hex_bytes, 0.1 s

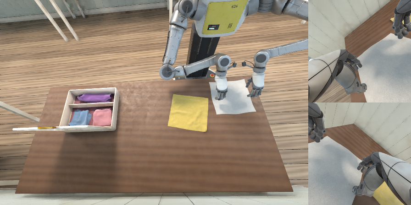R 362 942 516, 0 100 1, 4 1 -100, 54, tips 13 16 134, 25 86 136, 6 86 135, -11 86 131. L 558 943 527, 0 100 2, -4 -2 100, 54, tips 13 -16 134, 25 -86 135, 6 -86 135, -11 -86 131. Base. Camera 999, -8 89 44, 100 9 0

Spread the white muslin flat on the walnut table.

80180081D8008008007BD80080080080080080080080080080080080080080681780080080079E800800800800800800800800800800800800800800800
